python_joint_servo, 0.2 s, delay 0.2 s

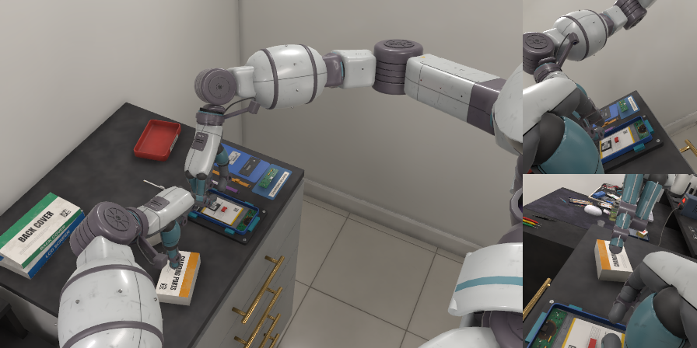R joints 90 37 -70 89 106 -73 -37, 691 -45 957, -25 3 -97, 8 100 1, 5, tips 24 40 133, 26 77 136, 9 54 93. L joints 99 53 -82 100 128 -55 -57, 660 102 1013, -9 -30 -95, -4 95 -30, 85, tips 21 14 152, 22 -129 153, 9 -54 93. Torso joints 477. Base. Camera 218 628 1911, 32 -60 -73, -88 -47 0
right.servo_j([1.579, 0.644, -1.222, 1.546, 1.847, -1.278, -0.640])
right.gripper.move(0.005)
right.move_thumb(0.024, 0.040, 0.133)
right.move_index(0.026, 0.077, 0.136)
right.move_middle(0.009, 0.054, 0.093)
left.servo_j([1.728, 0.928, -1.432, 1.745, 2.230, -0.962, -0.988])
left.gripper.move(0.085)
left.move_thumb(0.021, 0.014, 0.152)
left.move_index(0.022, -0.129, 0.153)
left.move_middle(0.009, -0.054, 0.093)
torso.move(0.477)
base.move(0.000, 0.000, 0.000)

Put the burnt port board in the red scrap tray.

right.servo_j([1.584, 0.644, -1.217, 1.548, 1.850, -1.287, -0.633])
left.move_middle(0.008, -0.054, 0.092)
